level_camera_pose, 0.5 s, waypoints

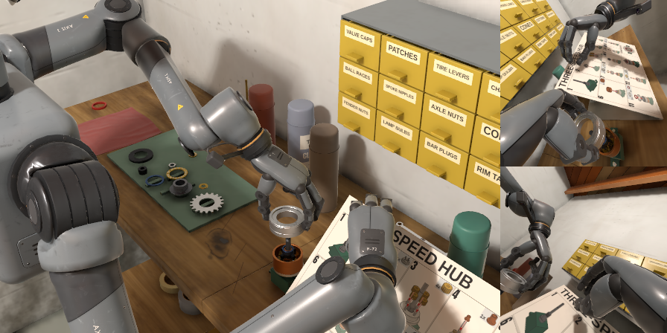R 151 649 814, 16 56 81, 8 -83 55, 12, tips 17 32 124, 25 61 124, 6 61 124, -14 61 121. L 33 715 929, 1 100 0, -95 1 32, 58, tips 17 -8 124, 27 -84 125, 6 -83 125, -14 -42 57. Base. Camera 1780, -3 54 84, 100 5 0
R538662454516556581508417555012t500500500i500500500m500500500r500500500 L508679482501600500405501532058t500500500i500500500m500500500r500500500 B500500500

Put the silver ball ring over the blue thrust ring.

R537662454t500499500i500499500m500499500 L508691482501600500405501532044t500485498i499508500m500509499r500499500
